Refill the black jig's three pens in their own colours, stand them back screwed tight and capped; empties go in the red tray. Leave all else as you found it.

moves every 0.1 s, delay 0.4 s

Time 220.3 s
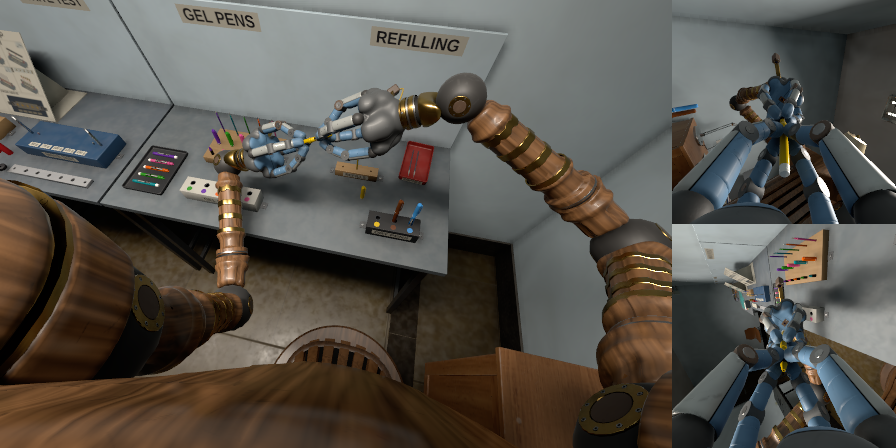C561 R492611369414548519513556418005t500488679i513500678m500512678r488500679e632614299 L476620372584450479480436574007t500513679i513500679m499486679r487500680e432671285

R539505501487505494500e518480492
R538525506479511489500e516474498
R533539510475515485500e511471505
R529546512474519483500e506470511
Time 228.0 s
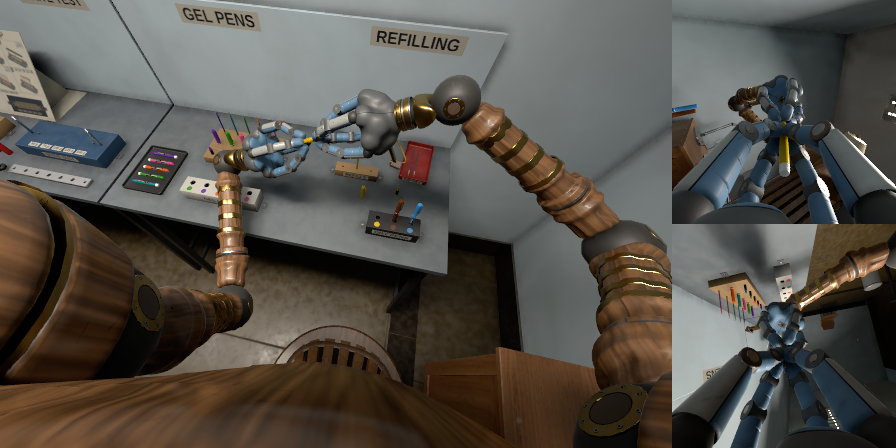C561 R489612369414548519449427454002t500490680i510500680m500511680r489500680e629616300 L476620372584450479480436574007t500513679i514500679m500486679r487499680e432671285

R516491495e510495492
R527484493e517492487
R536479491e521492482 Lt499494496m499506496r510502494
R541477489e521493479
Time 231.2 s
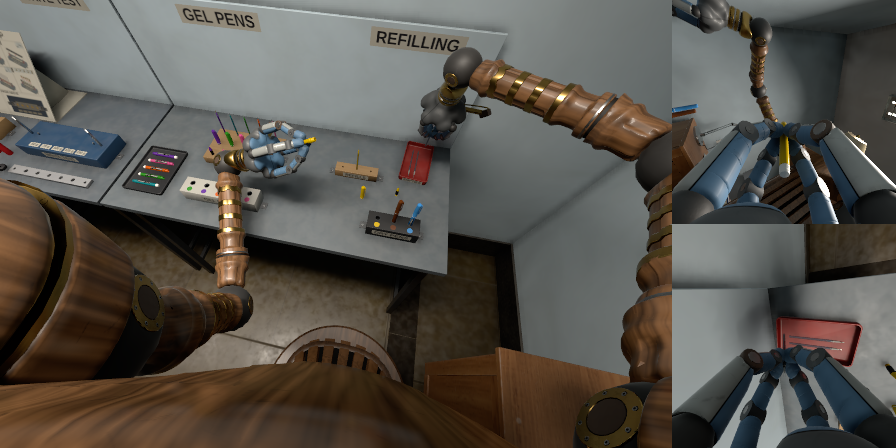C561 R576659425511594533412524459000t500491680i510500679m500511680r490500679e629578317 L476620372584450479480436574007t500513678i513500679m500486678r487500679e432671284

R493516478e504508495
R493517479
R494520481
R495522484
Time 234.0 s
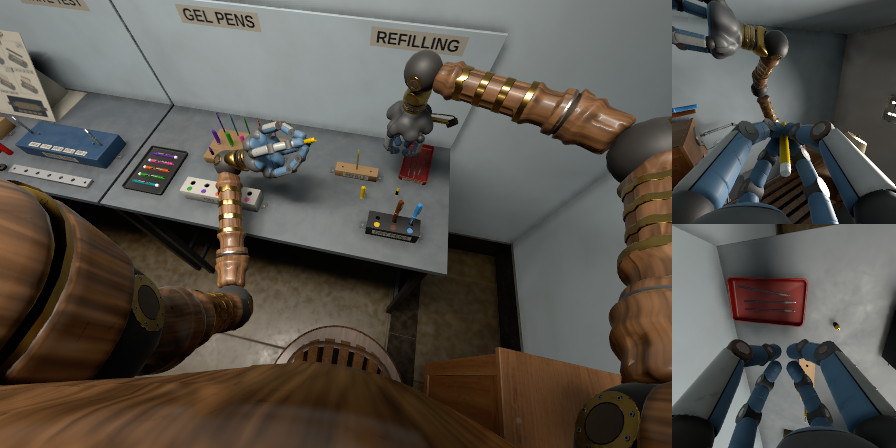C561 R543656408505599516413513452018t500481679i519500679m500519679r482500679e613577328 L476620372584450479480436574007t500513679i513500679m500486678r487500679e432671284

R483506499497499502500
R496507499
hold
hold
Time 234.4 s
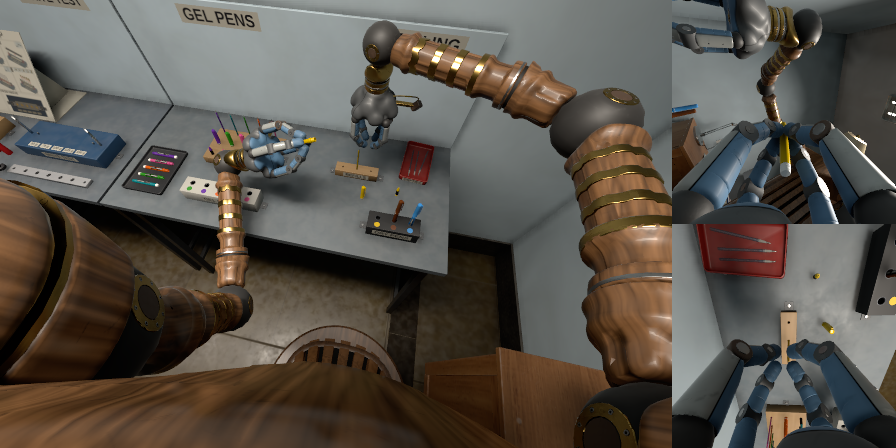C561 R518650407501600501415502447018t500481679i519500679m500519679r482500679e594576337 L476620372584449479480436574007t500513679i513500679m500486678r487500679e432671284

hold
hold
hold
hold
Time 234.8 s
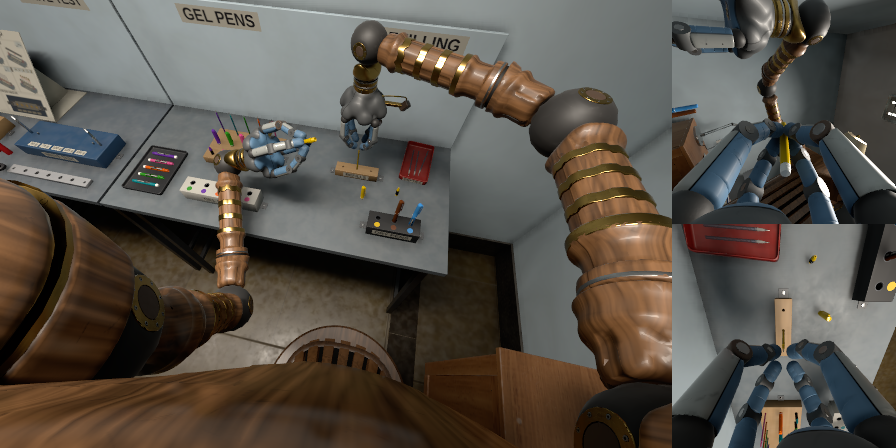C561 R515652407500600500416500446018t500481679i519500679m500519679r482500679e593577337 L476620372584450479480436574007t500513679i513500679m500486678r487500679e432671284

R502499498
hold
hold
hold
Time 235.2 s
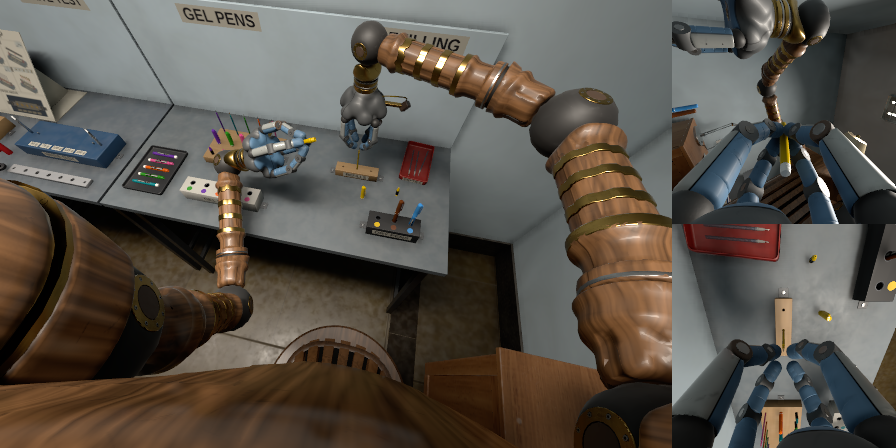C561 R515653407500600500416500446018t500481679i519500679m500519679r482500679e593577337 L476620372584450479480436574007t500513679i513500679m500486678r487500679e432671284

R501505499
R501512499
R501519499
R501522499 Lt499495497i491501495m500505498r511500494
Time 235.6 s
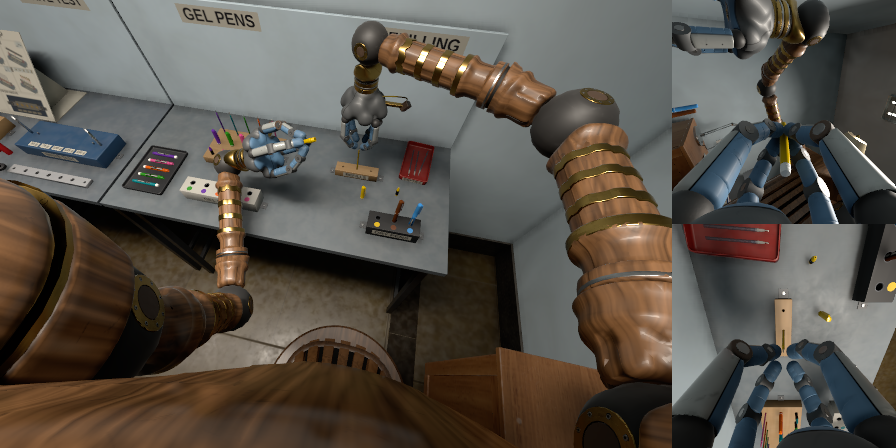C561 R516653407500600500416500446018t500481679i519500679m500519679r482500679e593577337 L476620372584450479480436574007t500513679i513500679m500486678r487500679e432671284

R501519499e495509500
R501513499t500502500i497500500m500497500r503500500e497504500
R501506499t500505500i495500500m500494500r505500500e498502500
Ri494500500r506500500e498503500
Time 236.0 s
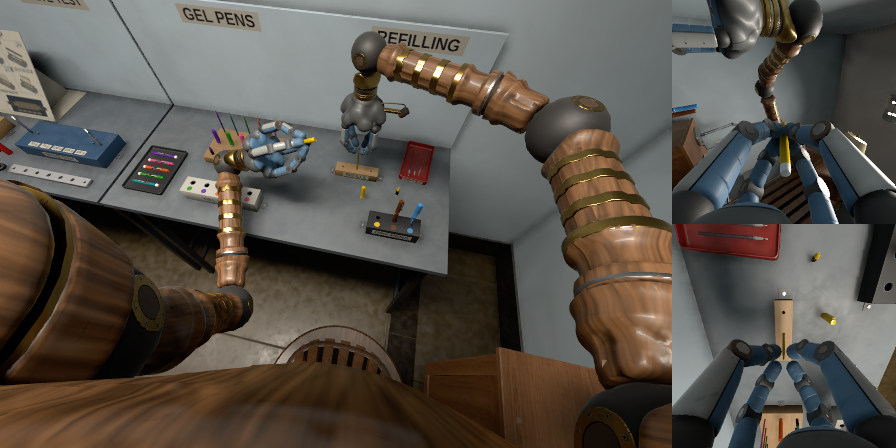C561 R516661407500600500416500446018t500481679i519500679m500519679r482500679e592582336 L476620372584450479480436574007t500513679i513500679m500486678r487500679e432671284

Rt500505500i494500499m500494499r506500499
Rt500505500i494500499m500494499r506500499
Rt500505500i494500500m500494500r506500500
Rt500506500i494500500m500494500r506500500
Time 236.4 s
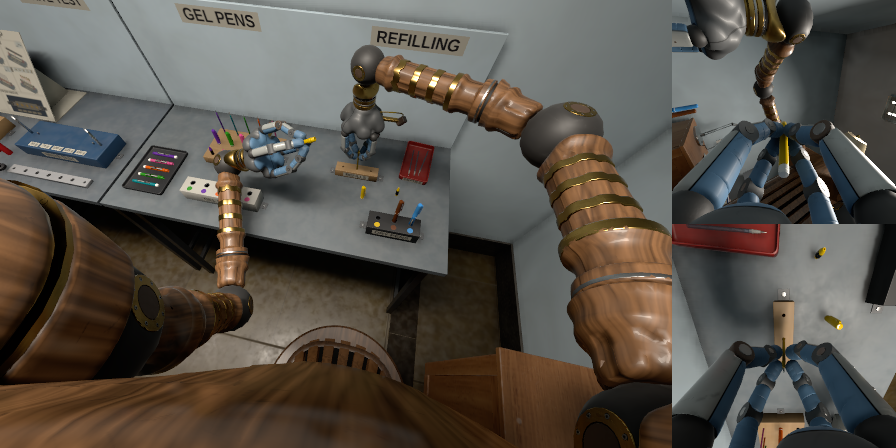C561 R516664408500600500416500446010t500485679i515500679m500515679r485500679e592583336 L476620372584450479480436574007t500513679i513500679m500486679r487499679e432671284

Rt500502499i497500498m500497498r503500498
Rt500505496i492500494m500492494r508500494
Rt500508494i488500491m500488491r512500491
R501498499r512500492
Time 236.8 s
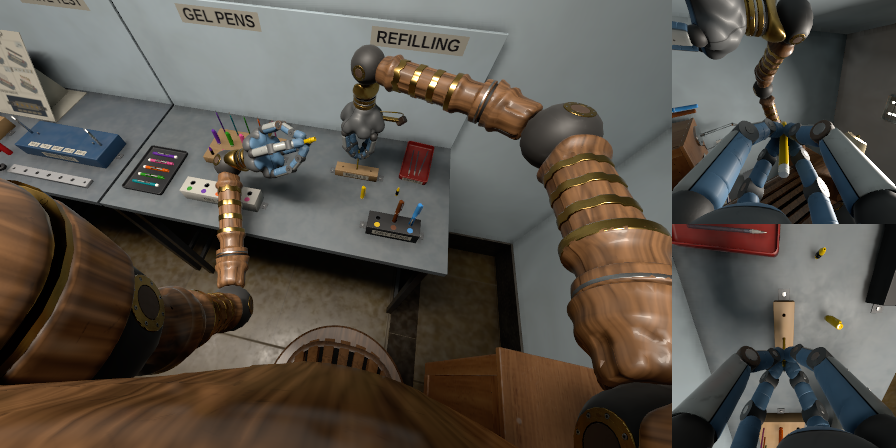C561 R516664408500600500416500446002t500489680i511500681m500511681r489500681e592583336 L476620372584450479480436574007t500513679i513500679m500486679r487499679e432671284

R501490499t500507496
R501479498i489500494m500489494
R501463495501501502500r511500494
R501450489501501506500e521482495
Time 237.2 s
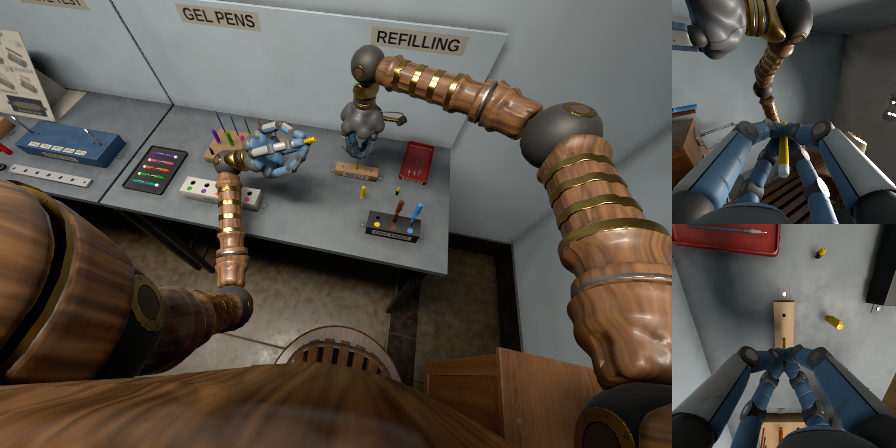C561 R516664408500600500416500446000t500490679i510500679m500510678r490500679e592583336 L476620372584450479480436574007t500513679i513500679m500486679r487499679e432671284

R503447478502502513500e541489485 Lt499495498i491500495m500506497r511502494
R505448467504504521500e558505473
R507452460504505526500e563521463
R507454458504504528500e559529457
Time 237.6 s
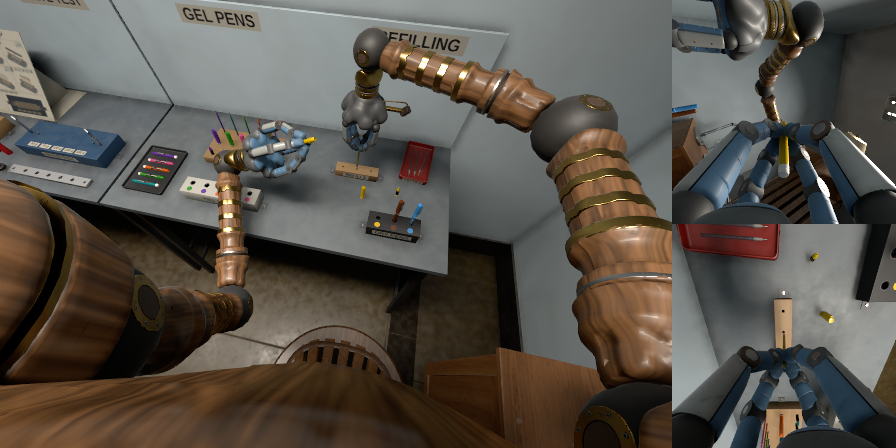C561 R516646404493600502415495448000t500490679i510500679m500510679r490500679e598577335 L476620372584449479480436574007t500513679i513500679m500486679r487499679e433671284

R505455458503504528500e551535454
R504456457502504528500e542543451
R504456457502504529500e533549449
R503457459502503529500e523552450
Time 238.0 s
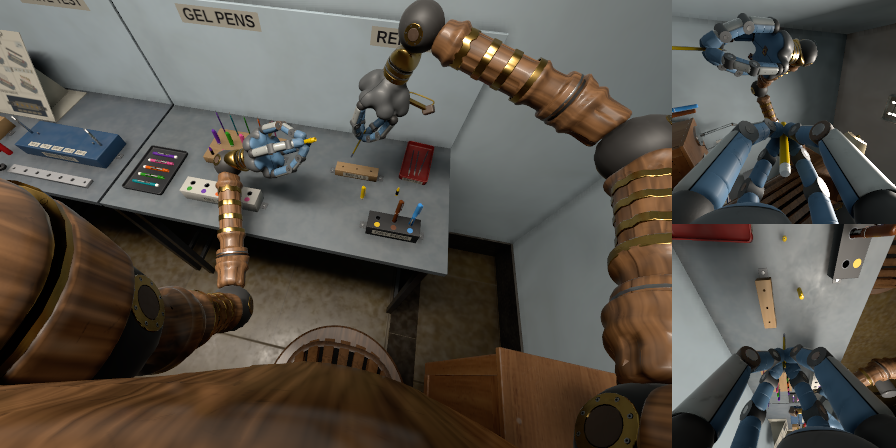C561 R517625388458590511419467452000t500490679i510500679m500510679r490500679e624582320 L476620372584450479480435574007t500513679i513500679m500486679r487500679e432671285

R497462462502502528500e511553455
R490470467501502525500
R484486481500501516500
R482500494500500507500
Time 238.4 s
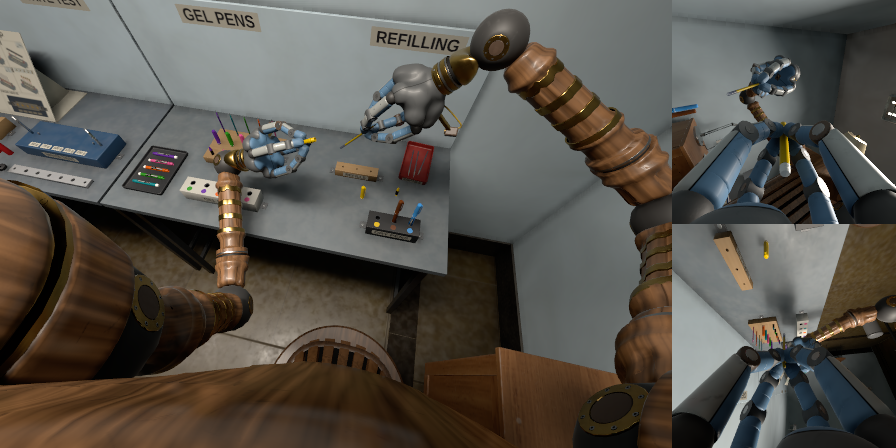C561 R517608373429568517433442454000t500490679i510500679m500510679r490500679e640601298 L476620372584450479480435574007t500513679i513500679m500486679r487500679e432671285

R487504500
hold
R500500498500499501500
hold
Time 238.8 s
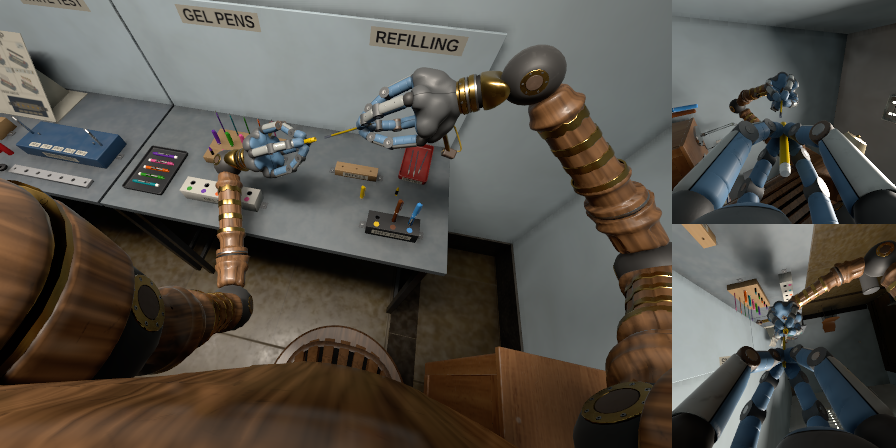C561 R511600364415549520447428455000t500490679i510500679m500510679r490500679e638616289 L476620372584450479480435574007t500513679i513500679m500486679r487500679e432671285

hold
R499499499
hold
R498499499
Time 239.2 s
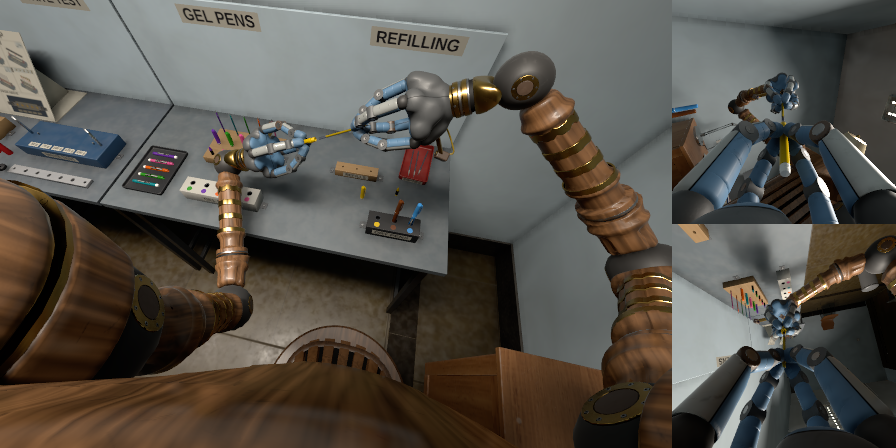C561 R510600364415548519449427454000t500490679i510500679m500510679r490500679e637617289 L476620372584450479480435574007t500513679i513500679m500486679r487500679e432671285

R498499499
hold
hold
R498501500
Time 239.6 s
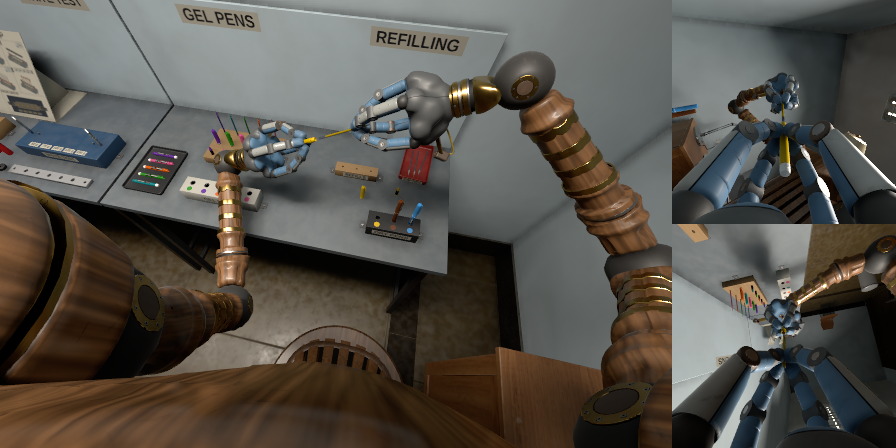C561 R510600364415548519449427454000t500490679i510500679m500510679r490500679e637617289 L476620372584450479480436574007t500513679i513500679m500486679r487500679e432671285

R495503501
R494503501
R494503501
R494503501
R495502500
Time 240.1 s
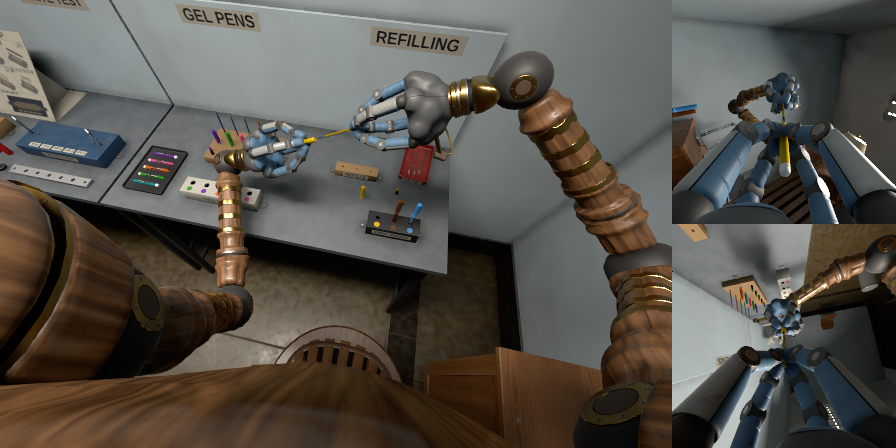C561 R509601365415548519449427454000t500490679i510500679m500510679r490500679e636618290 L476620372584450479480435574007t500513679i513500679m500486679r487500679e432671285

R497500499
hold
hold
hold
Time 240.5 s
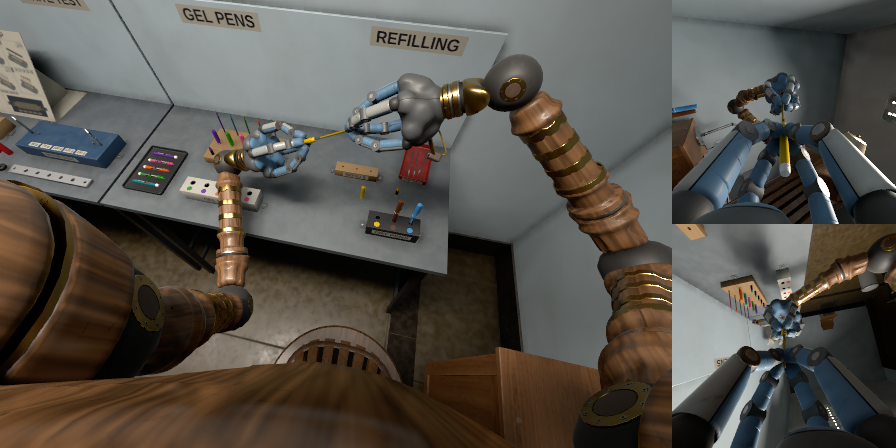C561 R507603365415548519449427454000t500490679i510500679m500510679r490500679e635618291 L476620372584450479480436574007t500513679i513500679m500486679r487500679e432671285

hold
hold
R501500499
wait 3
R494502500
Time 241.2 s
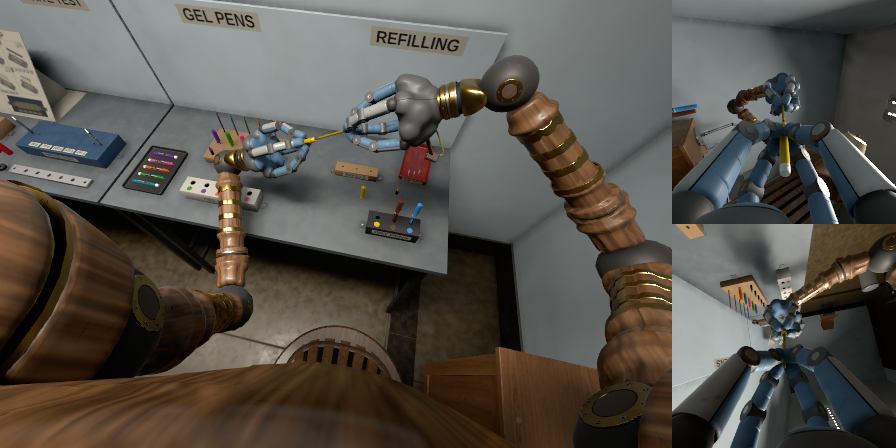C561 R506603365415548519449427454000t500490679i510500679m500510679r490500679e635618291 L476620372584450479480436574007t500513679i513500679m500486679r487500679e432671285

R488505501 Lt499495497m500507497r511500494
R481510503e492500510
R476513504e489501512
R473514504
R474514504
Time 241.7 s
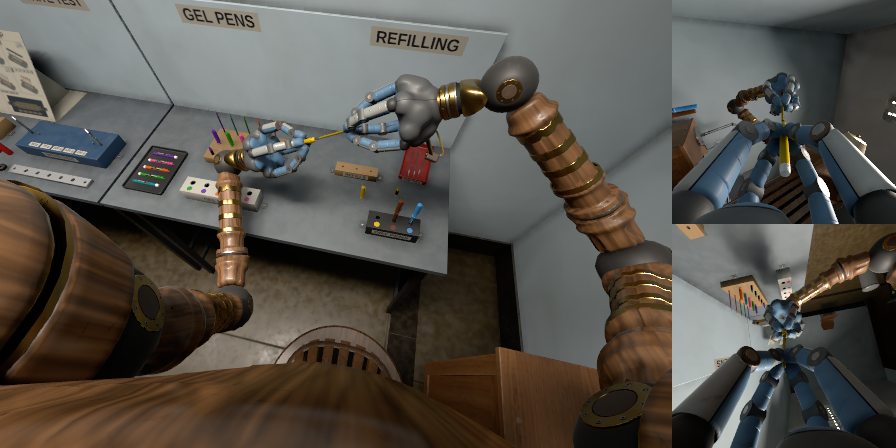C561 R505604366414548519449427454000t500490679i510500679m500510679r490500679e633619293 L476620372584450479480435574007t500513679i513500679m500486679r487500679e432671285

R480511503
R487507502t500505497i491501495m500491495r509500495
R494503500t500502499i497500498m500497498r503500498
Rt500499500i501500500m500501500r499500500
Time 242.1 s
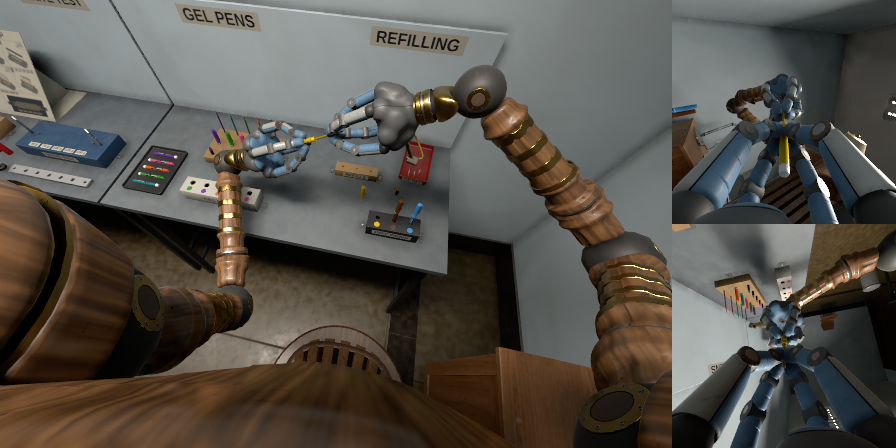C561 R494609368415548519449427454000t500490679i510500679m500510679r490500679e628620298 L476620372584450479480436574007t500513679i513500679m500486679r487499679e432671285

Rt500499500i501500500m500501500r499500500
Rt500498500i502500500m500502500r498500500
Rt500498500i502500500m500502500r498500500
Rt500495500i505500500m500505500r494500500
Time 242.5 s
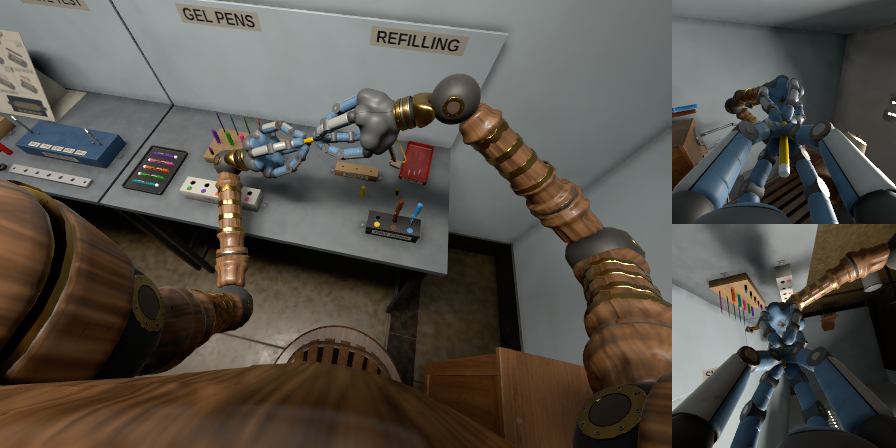C561 R489612369415548519449427454002t500489679i511500679m500511679r489500679e625622299 L476620372584450479480436574007t500513679i513500679m500486679r487499679e432671285

Rt500494500i506500500m500506500r494500500
hold
hold
R501498498
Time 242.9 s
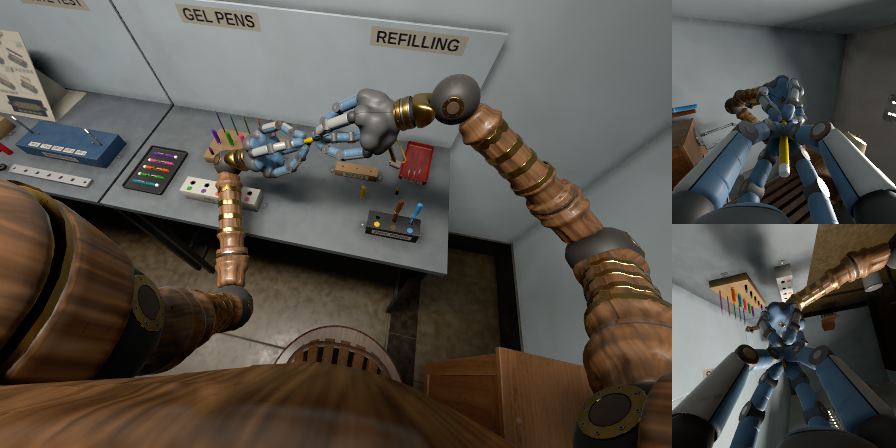C561 R489612369415548519449427454008t500486679i514500679m500514679r486500679e625622299 L476620372584450479480436574007t500513679i513500679m500486679r487499679e432671285

R507495497
R515491496
R529486493497502499500e517490490
R540485492492504498500t500498500i502500500m500502500r498500500e524486486
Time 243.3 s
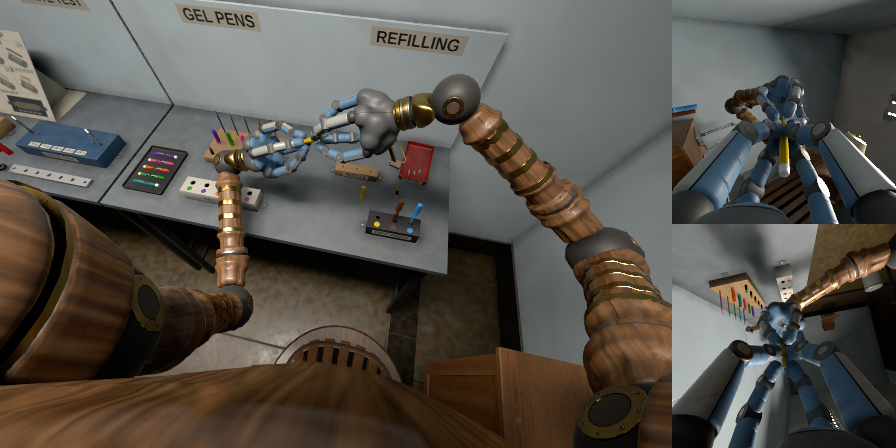C561 R489612369415548519449427454017t500481679i519500679m500518679r482500679e626622299 L476620372584450479480436574007t500513679i513500679m500486679r487499679e432671285

R539501498479512496500e520482492
R532519505466521494500e514479501
R525529509462526493500e509478507 Lt499495497i492499495m499507495r511502494
R522532510463528492500e505478510
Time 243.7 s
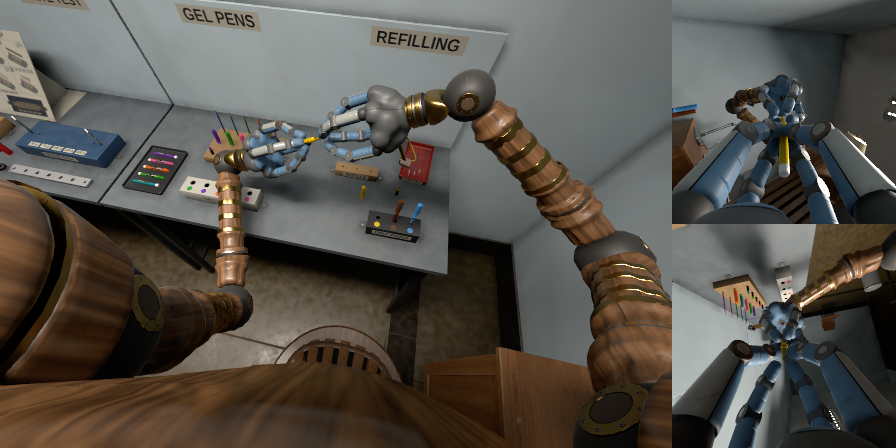C561 R499608367416550520447426458018t500481679i519500679m500519679r482500679e633618294 L476620372584450479480436574007t500513679i513500679m500486679r487499679e432671285

R522531510465531491500e503479511
R523531509466534490500e502479512
R523532509468536490500e499480514
R522532509471537489500e496483515
